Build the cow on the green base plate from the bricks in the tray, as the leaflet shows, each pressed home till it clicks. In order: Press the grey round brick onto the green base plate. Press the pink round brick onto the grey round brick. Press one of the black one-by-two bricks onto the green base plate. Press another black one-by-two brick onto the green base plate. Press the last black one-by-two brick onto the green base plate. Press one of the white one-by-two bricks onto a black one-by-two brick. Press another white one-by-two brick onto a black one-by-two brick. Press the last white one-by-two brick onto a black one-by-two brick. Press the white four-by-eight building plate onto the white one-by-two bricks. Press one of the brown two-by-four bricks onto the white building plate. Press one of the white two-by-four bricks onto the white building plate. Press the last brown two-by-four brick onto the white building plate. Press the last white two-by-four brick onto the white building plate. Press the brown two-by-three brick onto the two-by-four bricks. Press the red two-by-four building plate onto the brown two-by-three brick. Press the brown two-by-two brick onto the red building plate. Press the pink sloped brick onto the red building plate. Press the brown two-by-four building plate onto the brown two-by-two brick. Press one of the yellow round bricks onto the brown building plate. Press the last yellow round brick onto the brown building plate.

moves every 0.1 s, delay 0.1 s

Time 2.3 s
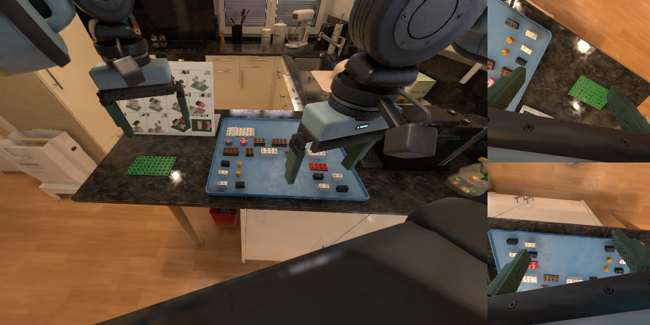C547 R534559298501600501404501472110e609491282 L452556323499600500404499473110e400516269 E485547

hold
R504500500
R510499501
R519497502
R527496503
R532496503
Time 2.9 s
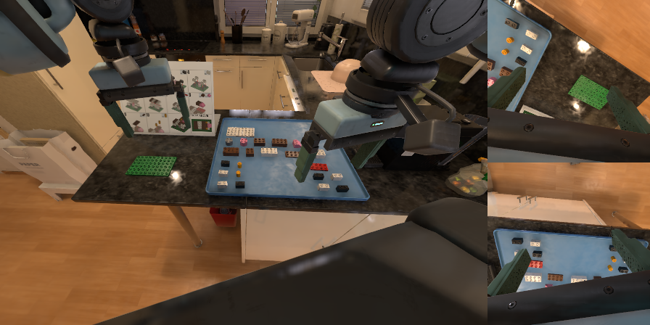C547 R542558299500600501404501473110e616496279 L452556323500600500404499473110e400516269 E485547

R532496503
R526497503
R518498502
R510499501
R504499501
